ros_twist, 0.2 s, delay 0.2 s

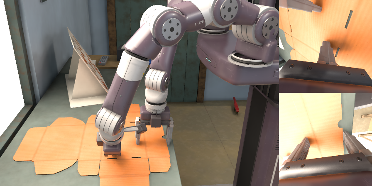R 353 179 15, 5 -1 -100, -100 2 -5, 94. L 486 226 18, 1 -57 -82, 2 82 -57, 0. Base. Camera 447 990 574, -5 -90 -42, -100 6 -1

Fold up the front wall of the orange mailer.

right_twist: {linear: {x: 0.007, y: 0.001, z: 0.048}, angular: {x: 0.00, y: 0.00, z: 0.00}}
right_gripper: {position: 0.094}
left_twist: {linear: {x: 0.000, y: 0.000, z: 0.000}, angular: {x: 0.00, y: 0.00, z: 0.00}}
left_gripper: {position: 0.000}
cmd_vel: {linear: {x: 0.000, y: 0.000}, angular: {z: 0.00}}
